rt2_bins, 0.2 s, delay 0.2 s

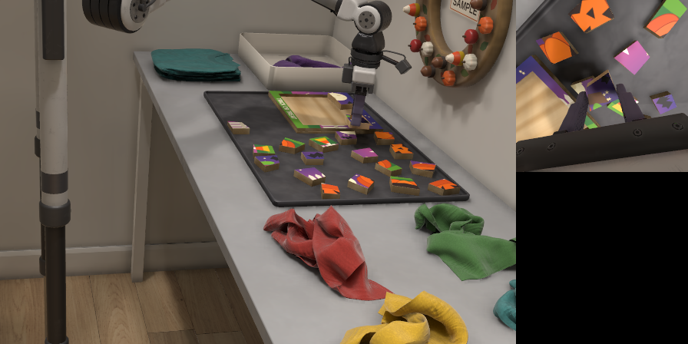R 778 2 79, 0 0 -100, -38 -93 0, 45. Base. Camera 53 -1532 663, 29 87 -41, 96 -27 11

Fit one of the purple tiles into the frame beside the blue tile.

0 139 159 126 127 127 201 174 128 128 128
